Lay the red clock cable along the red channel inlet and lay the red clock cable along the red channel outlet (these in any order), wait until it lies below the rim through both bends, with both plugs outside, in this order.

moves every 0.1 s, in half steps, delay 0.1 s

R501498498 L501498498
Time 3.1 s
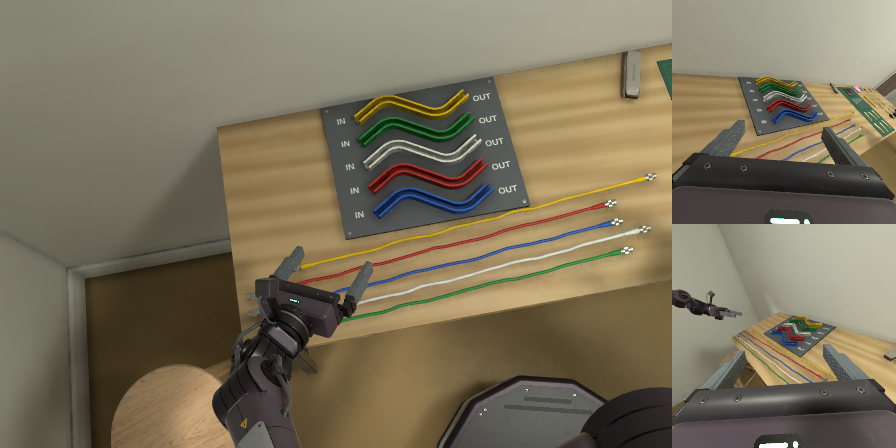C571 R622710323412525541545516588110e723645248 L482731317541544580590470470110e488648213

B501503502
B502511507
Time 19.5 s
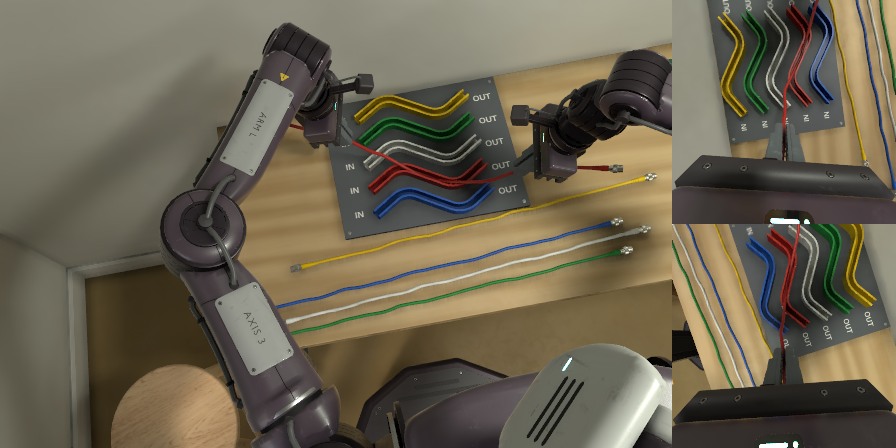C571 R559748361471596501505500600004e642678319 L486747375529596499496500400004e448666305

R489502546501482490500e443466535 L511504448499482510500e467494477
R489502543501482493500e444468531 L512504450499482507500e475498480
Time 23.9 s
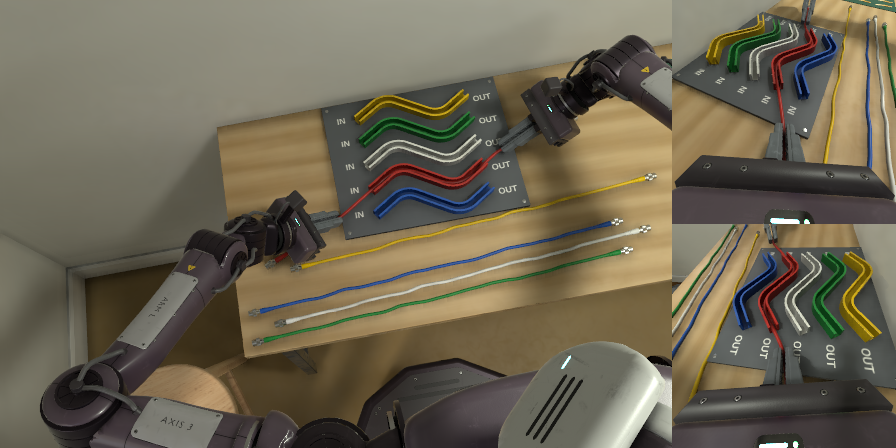C571 R559771382431567472462500593004e622685330 L481771347565565539551501414004e412686257

hold
hold
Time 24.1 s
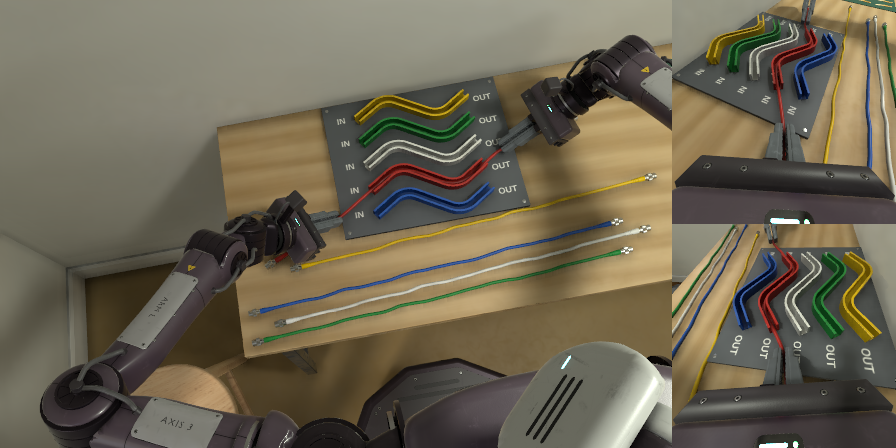C571 R559771382431567472462500593004e622685330 L481771347565565539551501414004e412686257

hold
hold
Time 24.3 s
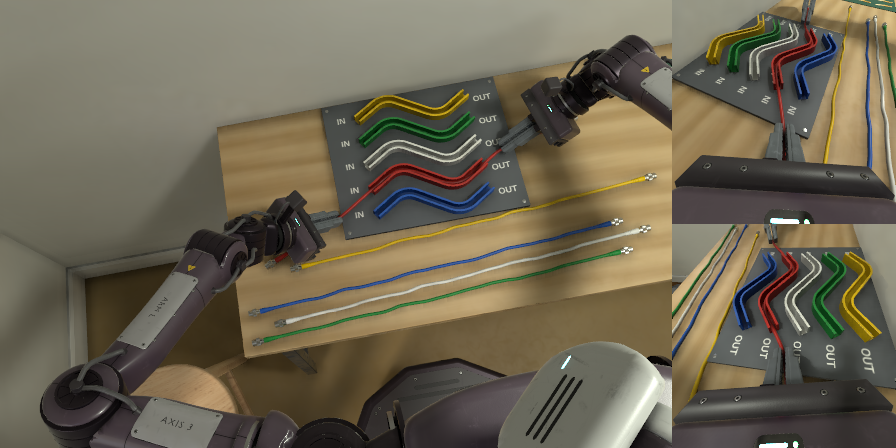C571 R559771382431567472462500593004e622685330 L481771347565565539551501414004e412686257

hold
L500498497500500500500
hold
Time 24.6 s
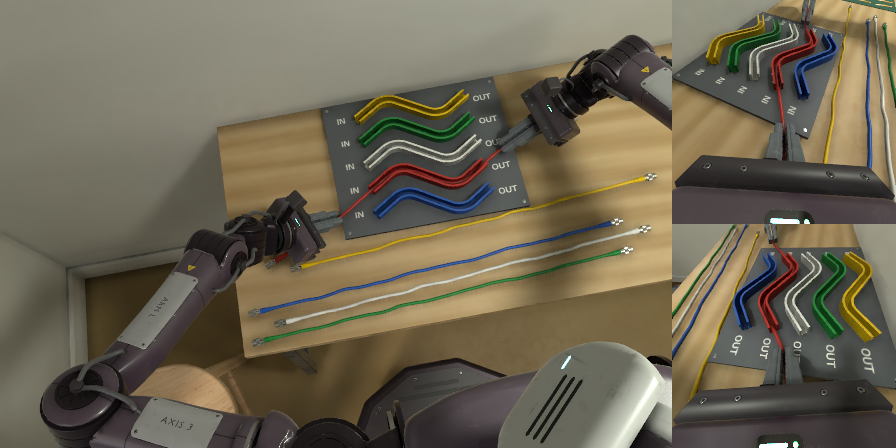C571 R559771382431567472462500593004e622685330 L481771347565565539551501414004e412686257

hold
hold
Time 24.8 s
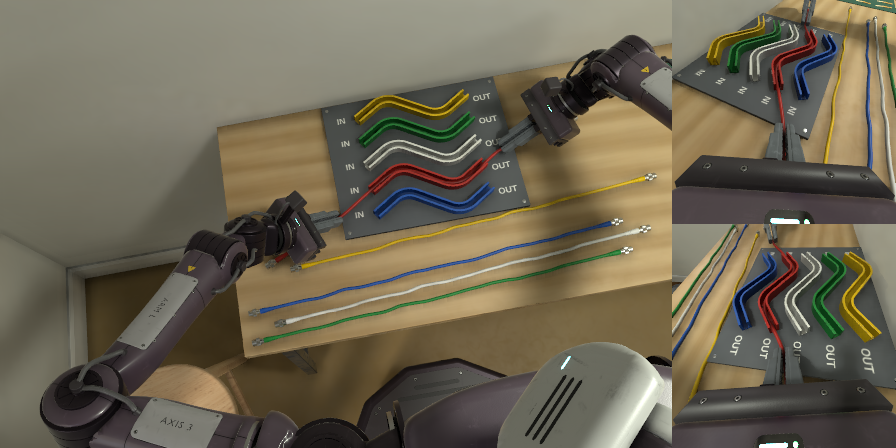C571 R559771382431567472462500593004e622685330 L481771348565565540552501414004e412686257

hold
L501498498500500500500
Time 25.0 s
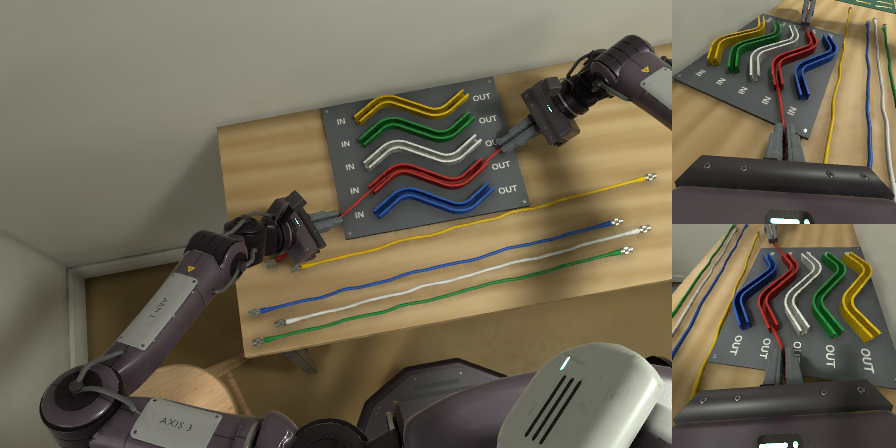C571 R559771382431567472462500593004e622685330 L481770348565565540552501414004e412686257

hold
L500498497
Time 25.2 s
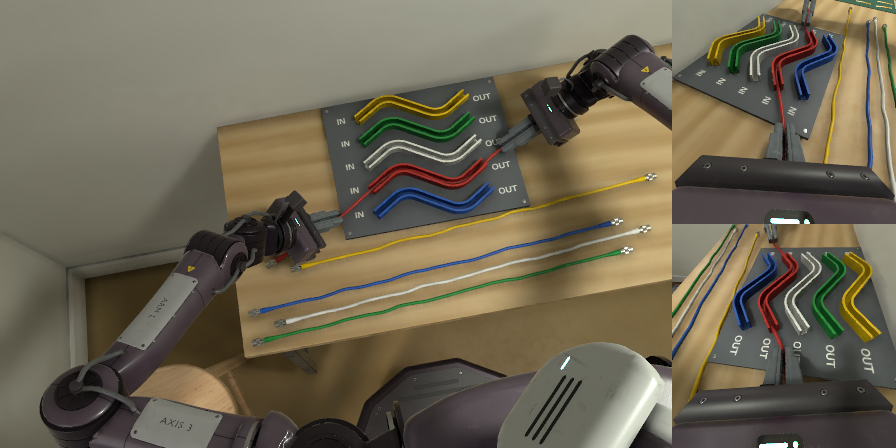C571 R559771382431567472462500593004e622685330 L481770348565565540552501415004e412686257

hold
L501498498500500500500
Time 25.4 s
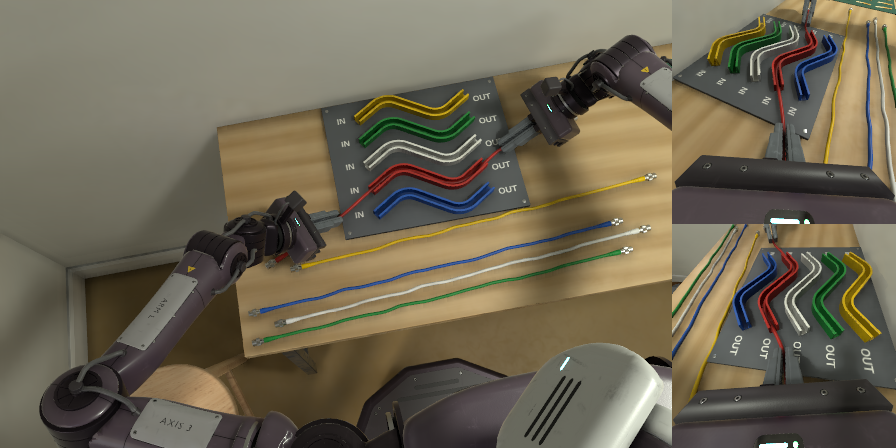C571 R559771382431567472462500593004e622685330 L481770348565565540552501415004e412686257

hold
hold
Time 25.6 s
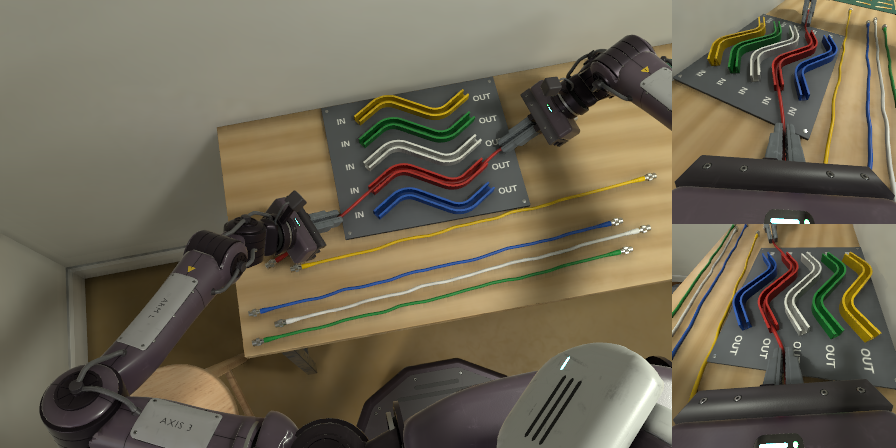C571 R559771382431567472462500593004e622685330 L481770348565565540552501415004e412686257

hold
R500498497500500500522 L501498498500500500522
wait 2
